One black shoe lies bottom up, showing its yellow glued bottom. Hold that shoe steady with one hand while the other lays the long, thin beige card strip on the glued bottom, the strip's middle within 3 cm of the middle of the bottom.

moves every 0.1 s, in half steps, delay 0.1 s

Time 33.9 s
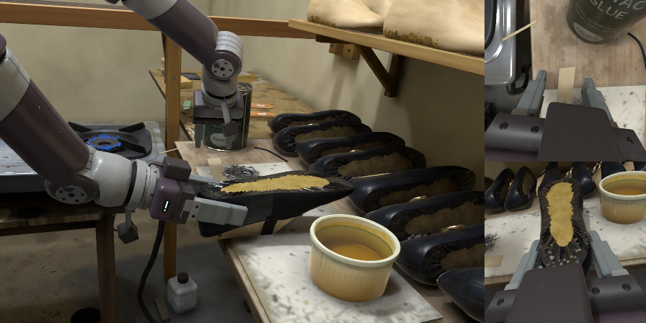C522 R503575392591528530531500405068e424507336 L490576462494587549599500513054e437494410

hold
L500496497
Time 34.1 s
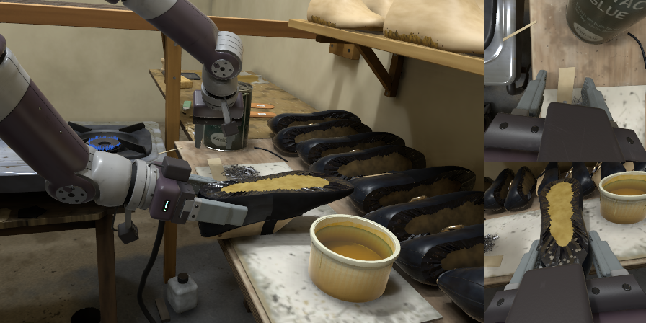C522 R503575392591528530531500405068e424507336 L490576462494587549599500513054e437494410

hold
hold
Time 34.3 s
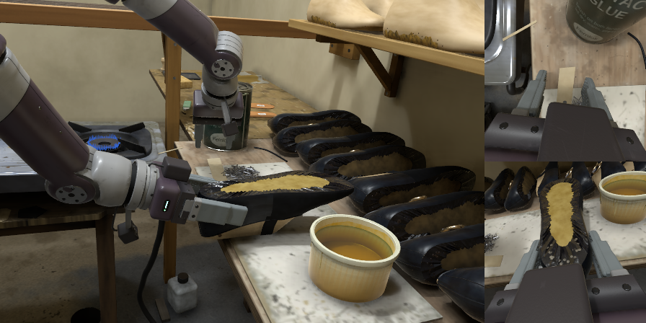C522 R503575392591528530531500405068e424507336 L490576462494587549599500513054e437494410

L498496499
hold
